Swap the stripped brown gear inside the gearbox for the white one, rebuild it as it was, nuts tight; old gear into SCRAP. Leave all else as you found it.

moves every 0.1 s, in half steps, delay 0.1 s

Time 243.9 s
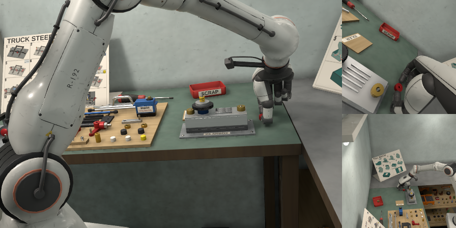C520 R557598499500600503513497599015t525541655i525592656m509562606r486557593l470556585e476496414

Rt500507498i501493498r500500496
Ri501494498m500500495r500500496l501501496
Rt500505499m500500495r500501496l501501496
Ri501495499m500500496r500501496
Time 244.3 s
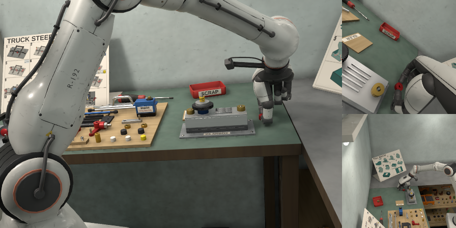C520 R557599499500600503512497599008t525545653i525587655m509561599r486557588l470556579e476496414

Rt501505499m500500496r500501496l500501497
Rt501506498i501494498m500500496r500501496l500501497
Ri501493498m500500496r500501496l500501497
Rm500501496r500501497l500501497
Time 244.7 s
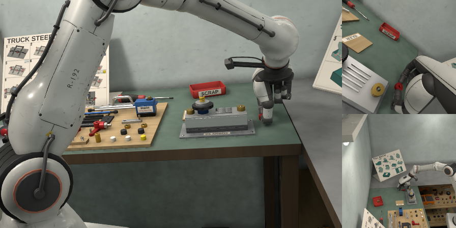C520 R557599499500600503512497599007t525545654i526587655m509561593r486558583l470558575e476496414

hold
Rm500502498r499502498l500501498
hold
hold
R499488497
